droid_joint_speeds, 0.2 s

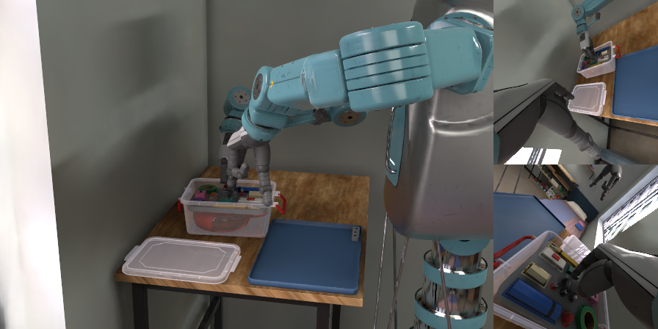R joints 45 26 -36 75 78 -78 -68, 506 -140 88, 3 9 -100, 1 100 9, 0, tips 15 37 123, 17 55 125, 6 45 63. L joints 113 72 -122 134 68 -40 25, 394 213 221, 0 0 -100, -71 71 0, 71, tips 15 12 123, 15 -104 124, 6 -44 74. Torso joints 322. Base. Camera 192 1244 598, 19 -94 -30, -98 -20 1

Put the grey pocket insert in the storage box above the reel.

[-0.02, -0.01, 0.00, -0.07, 0.00, 0.03, -0.07, 1.00, 0.000, 0.000, 0.000, 0.000, 0.000, 0.000, 0.000, 0.000, 0.000, 0.00, 0.00, 0.00, 0.00, -0.01, 0.00, 0.01, 0.25, 0.000, 0.000, 0.000, 0.000, 0.000, 0.000, 0.000, 0.000, 0.000, 0.000, 0.000, 0.000, 0.00]
